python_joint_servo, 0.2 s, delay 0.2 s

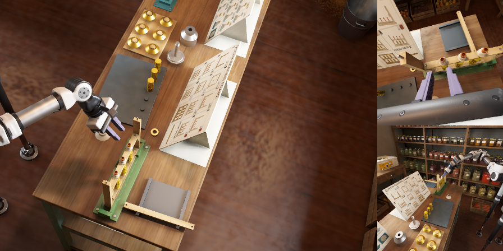R joints 66 107 -84 126 -105 70 68, 746 -8 1021, 57 -1 -82, -1 -100 0, 28. Torso joints 639. Base. Camera 1050 -661 2404, -6 49 -87, 94 32 12
arm.servo_j([1.156, 1.863, -1.466, 2.199, -1.828, 1.213, 1.183])
arm.gripper.move(0.028)
torso.move(0.639)
base.move(0.000, 0.000, 0.000)

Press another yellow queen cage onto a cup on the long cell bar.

arm.servo_j([1.026, 1.879, -1.492, 2.251, -1.874, 1.264, 1.353])
arm.gripper.move(0.032)
